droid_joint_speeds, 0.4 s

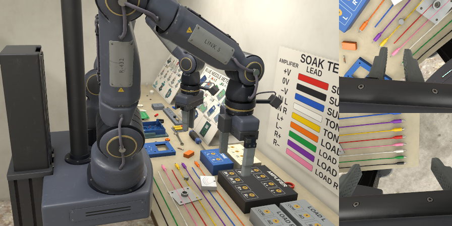R joints 5 -2 -3 121 -23 61 4, 321 -300 266, 0 0 -100, 0 -100 0, 110. L joints -19 25 9 121 -29 49 -2, 344 83 201, 0 0 -100, -79 -61 0, 25. Torso joints 575. Base. Camera -58 -971 646, 28 90 -34, 96 -29 3

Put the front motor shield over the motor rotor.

[0.00, 0.00, 0.00, 0.00, 0.00, 0.00, 0.00, 0.00, -0.11, 0.16, -0.02, 0.03, -0.07, -0.14, 0.18, 0.68, 0.000, 0.000, 0.000, 0.000]
